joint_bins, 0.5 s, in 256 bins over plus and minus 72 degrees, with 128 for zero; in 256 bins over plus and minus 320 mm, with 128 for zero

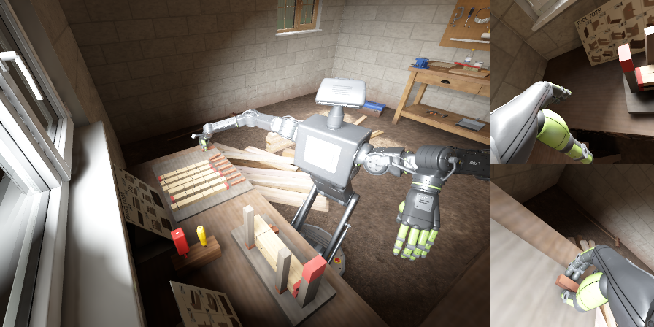R joints 122 106 -133 58 52 -61 76, 161 -846 30, -1 0 -100, -27 -96 1, 23, tips 15 28 124, 23 66 126, 6 66 125, -10 40 66, -21 39 60. L joints 8 110 23 117 95 -81 48, 385 381 362, 0 0 -100, -97 -26 0, 96, tips 15 12 123, 21 -106 124, 4 -106 125, -13 -107 122, -28 -104 102. Torso joints 411. Base. Camera 940 351 896, -57 -57 -59, -69 72 -3

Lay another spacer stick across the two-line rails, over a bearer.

128 128 128 128 128 128 128 29 128 129 128 128 126 128 128 124 128 128 128 128 128 128 128 128 128 128 128 128 128 128 255 128 128 128 128 128 128 128 128 128 128 128 128 128 128 128 128 128 128 128
